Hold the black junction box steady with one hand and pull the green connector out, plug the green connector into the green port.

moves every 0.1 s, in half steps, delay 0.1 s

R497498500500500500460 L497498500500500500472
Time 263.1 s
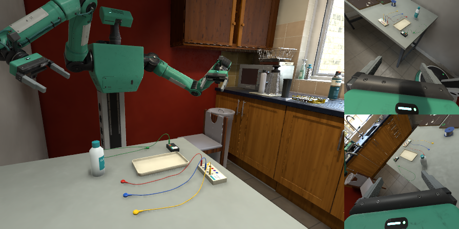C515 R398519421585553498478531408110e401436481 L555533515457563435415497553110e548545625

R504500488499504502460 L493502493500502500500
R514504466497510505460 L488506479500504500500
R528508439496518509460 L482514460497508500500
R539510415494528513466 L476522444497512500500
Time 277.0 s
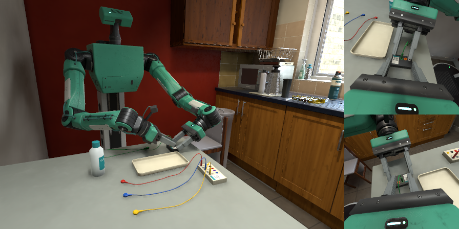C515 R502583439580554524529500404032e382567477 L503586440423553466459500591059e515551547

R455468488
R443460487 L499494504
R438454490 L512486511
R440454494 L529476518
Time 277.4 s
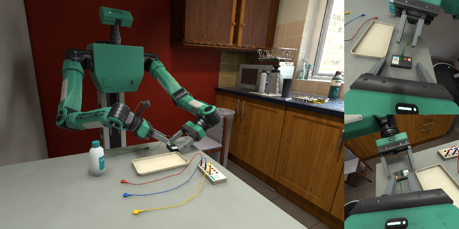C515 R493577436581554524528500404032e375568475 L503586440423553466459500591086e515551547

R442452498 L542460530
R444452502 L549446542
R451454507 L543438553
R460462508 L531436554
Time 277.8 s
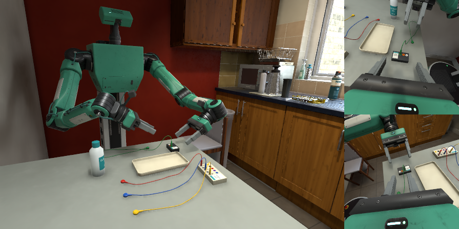C515 R481567436581554524529500404032e365567473 L512579446423553465459500591086e520550552

R473474508 L516452543
R484484506 L506472526
L501488513
R497496500
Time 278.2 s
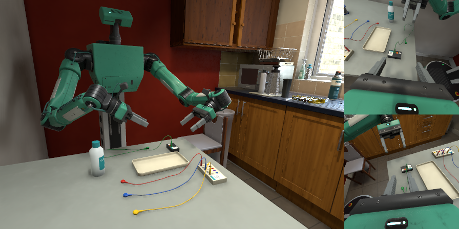C515 R474561437581554524529501404032e360567472 L517569454423553465459500591086e526552560

R499498502
hold
hold
hold
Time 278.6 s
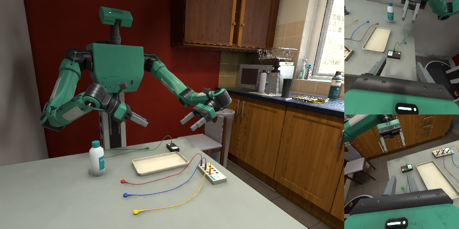C515 R474561437581554525529501404032e360567472 L517568455423553465459500591086e526552560

hold
hold
hold
hold
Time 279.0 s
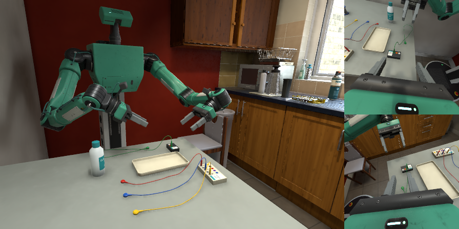C515 R474561437580554525529501404032e360567472 L517568455423553465459500591086e526552560

hold
hold
hold
hold
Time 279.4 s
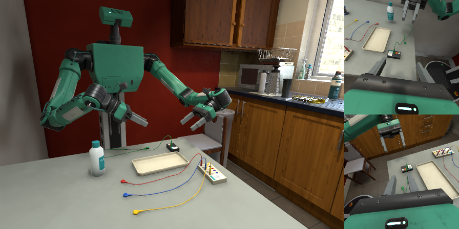C515 R474561437580554525529501404032e360567472 L517568455423553465459500591086e526552560

done
